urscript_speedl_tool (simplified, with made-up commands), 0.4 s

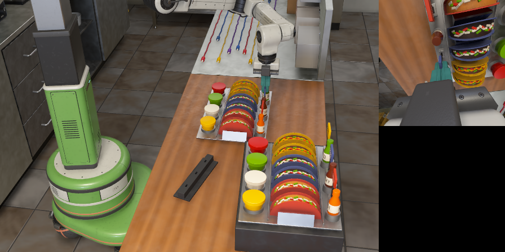R 255 981 1655, 1 100 1, -98 0 20, 4. Base. Camera 1917, -2 57 82, 100 4 0

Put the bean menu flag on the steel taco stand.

speedl(in_tool([0.000, 0.000, 0.023, 0.00, 0.00, 0.00]), a=5)
rq_move(254)
set_base([0.000, 0.000, 0.000])
